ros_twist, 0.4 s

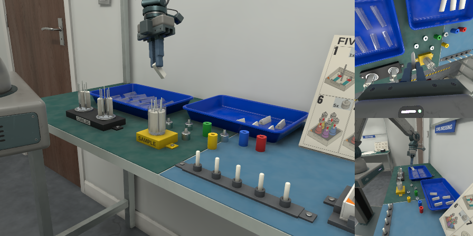R 512 83 176, -14 -31 -94, 22 -94 27, 11. Base. Camera 71 -678 304, 53 79 -31, 83 -56 2

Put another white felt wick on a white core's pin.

twist: {linear: {x: -0.209, y: 0.118, z: 0.011}, angular: {x: 0.08, y: 0.99, z: -0.02}}
gripper: {position: 0.010}
cmd_vel: {linear: {x: 0.000, y: 0.000}, angular: {z: 0.000}}
